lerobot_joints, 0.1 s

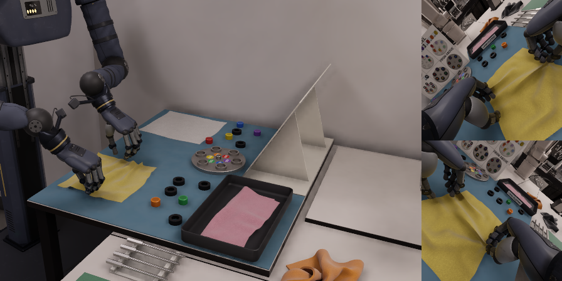R joints 27 47 -58 97 43 -39 19, 486 -179 22, -5 9 -99, 87 49 0, 0, tips 15 41 122, 21 54 124, 4 56 124, -13 52 121, -27 54 109. L joints 16 7 -56 99 -15 -85 62, 440 -9 40, -2 2 -100, -99 -10 1, 30, tips 15 -25 124, 21 -69 125, 4 -71 125, -13 -73 122, -28 -74 109. Torso joints 770. Base. Camera 1384 -927 670, -51 75 -41, 82 57 2
{"right_j1.pos": 26.9, "right_j2.pos": 47.1, "right_j3.pos": -58.3, "right_j4.pos": 97.2, "right_j5.pos": 43.2, "right_j6.pos": -39.1, "right_j7.pos": 18.9, "right_grip.pos": 0, "right_thumb_x.pos": 15.1, "right_thumb_y.pos": 40.6, "right_thumb_z.pos": 122.4, "right_index_x.pos": 20.9, "right_index_y.pos": 54.1, "right_index_z.pos": 124.5, "right_middle_x.pos": 4.0, "right_middle_y.pos": 55.5, "right_middle_z.pos": 124.4, "right_ring_x.pos": -12.6, "right_ring_y.pos": 51.8, "right_ring_z.pos": 121.4, "right_little_x.pos": -27.0, "right_little_y.pos": 54.0, "right_little_z.pos": 109.1, "left_j1.pos": 15.8, "left_j2.pos": 7.3, "left_j3.pos": -56.2, "left_j4.pos": 98.9, "left_j5.pos": -15.2, "left_j6.pos": -85.4, "left_j7.pos": 61.6, "left_grip.pos": 31, "left_thumb_x.pos": 15.3, "left_thumb_y.pos": -25.0, "left_thumb_z.pos": 124.0, "left_index_x.pos": 20.6, "left_index_y.pos": -69.2, "left_index_z.pos": 125.4, "left_middle_x.pos": 4.1, "left_middle_y.pos": -70.6, "left_middle_z.pos": 125.2, "left_ring_x.pos": -12.7, "left_ring_y.pos": -72.5, "left_ring_z.pos": 121.9, "left_little_x.pos": -27.6, "left_little_y.pos": -74.3, "left_little_z.pos": 109.3, "t1.pos": 769.5, "forward.pos": 0.0, "left.pos": 0.0, "turn_left.pos": 0.0}

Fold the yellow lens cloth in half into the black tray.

{"right_j1.pos": 26.9, "right_j2.pos": 47.1, "right_j3.pos": -58.3, "right_j4.pos": 97.2, "right_j5.pos": 43.2, "right_j6.pos": -39.1, "right_j7.pos": 18.8, "right_grip.pos": 0, "right_thumb_x.pos": 15.6, "right_thumb_y.pos": 45.1, "right_thumb_z.pos": 120.9, "right_index_x.pos": 20.5, "right_index_y.pos": 49.4, "right_index_z.pos": 122.8, "right_middle_x.pos": 4.0, "right_middle_y.pos": 54.8, "right_middle_z.pos": 123.8, "right_ring_x.pos": -12.6, "right_ring_y.pos": 51.7, "right_ring_z.pos": 121.4, "right_little_x.pos": -27.1, "right_little_y.pos": 53.9, "right_little_z.pos": 109.1, "left_j1.pos": 16.1, "left_j2.pos": 7.3, "left_j3.pos": -56.0, "left_j4.pos": 98.6, "left_j5.pos": -14.8, "left_j6.pos": -85.0, "left_j7.pos": 61.2, "left_grip.pos": 35, "left_thumb_x.pos": 14.9, "left_thumb_y.pos": -22.7, "left_thumb_z.pos": 124.4, "left_index_x.pos": 21.5, "left_index_y.pos": -71.3, "left_index_z.pos": 125.3, "left_middle_x.pos": 4.2, "left_middle_y.pos": -71.1, "left_middle_z.pos": 125.2, "left_ring_x.pos": -12.7, "left_ring_y.pos": -72.6, "left_ring_z.pos": 121.9, "left_little_x.pos": -27.6, "left_little_y.pos": -74.1, "left_little_z.pos": 109.3, "t1.pos": 769.5, "forward.pos": 0.0, "left.pos": 0.0, "turn_left.pos": 0.0}
